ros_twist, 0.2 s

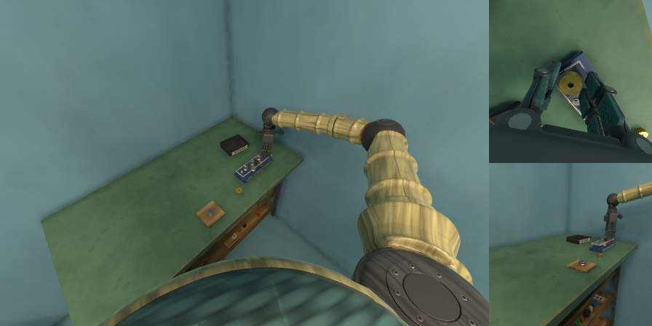R 834 -455 74, 0 1 -100, -88 48 0, 41. Base. Camera 124 -31 843, 63 -26 -73, -37 -93 0

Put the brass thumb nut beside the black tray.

twist: {linear: {x: 0.004, y: 0.001, z: 0.000}, angular: {x: 0.00, y: -0.02, z: -0.43}}
gripper: {position: 0.042}
cmd_vel: {linear: {x: 0.000, y: 0.000}, angular: {z: 0.00}}
